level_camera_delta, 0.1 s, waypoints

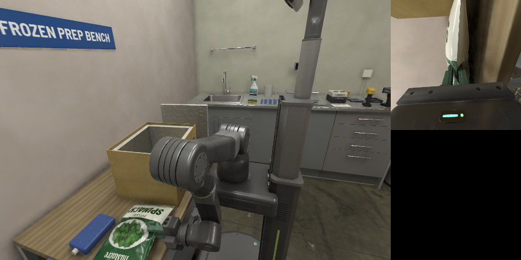R -192 593 480, -94 18 29, 18 98 -5, 12. Base. Camera 650, -2 38 93, 100 5 0

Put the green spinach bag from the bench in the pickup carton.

R485459505495500485497 B500500500
